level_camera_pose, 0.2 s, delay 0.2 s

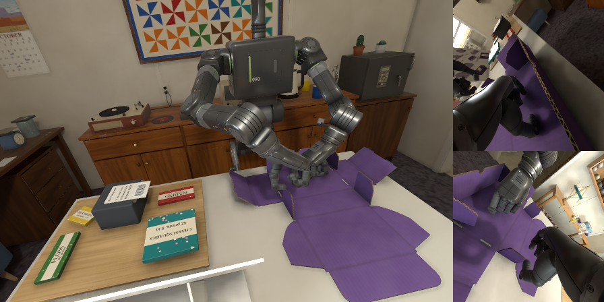R 133 375 426, 2 98 -21, 99 0 12, 14, tips 17 26 106, 17 67 108, 6 43 74, -10 40 66, -21 39 59. L 238 458 564, 3 98 -18, 98 1 18, 30, tips 16 -16 107, 16 -78 107, 6 -43 74, -10 -40 66, -21 -40 59. Base. Camera 458, -5 49 87, 99 10 0
R533594356502598479599500512014t500500500i500500500m500500500r500500500l500500500 L560615391503598482598501518030t500500500i500500500m500500500r500500500l500500500 B500500500

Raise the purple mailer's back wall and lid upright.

R533602356502598480599500512007t500505500i501494499r500500501 L560617391505598483598498519035i498489504m500500499
